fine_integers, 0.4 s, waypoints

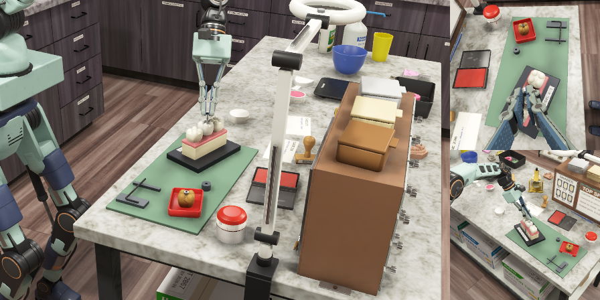R 659 21 136, 20 -50 -84, -91 -41 3, 7. Base. Camera 1164 -1109 701, -33 81 -48, 92 40 5
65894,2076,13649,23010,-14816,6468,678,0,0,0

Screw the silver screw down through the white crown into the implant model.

65814,1957,13734,22603,-15743,6620,0,-21,1,-2
